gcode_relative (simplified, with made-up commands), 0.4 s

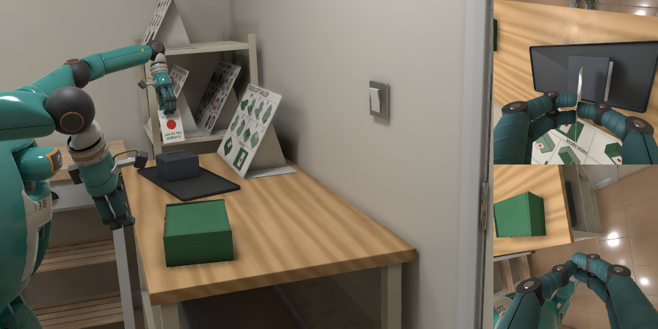R 402 -392 204, 17 43 -89, 7 -90 -42, 0, tips 0 -6 145, 12 3 146, -12 4 146. L 403 626 214, 16 -38 -91, -36 84 -41, 0, tips 0 8 129, 12 -5 130, -12 -5 130. Base. Camera 592 -1384 539, 3 97 -25, 100 -5 -6

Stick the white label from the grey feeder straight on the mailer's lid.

T1 G91 G1 X27.4 Y51.3 Z-14.5 A3.1 B2.0 C0.7 S0.0
T2 G91 G1 X6.1 Y-40.1 Z-1.0 A5.5 B-7.5 C-15.4 S0.0
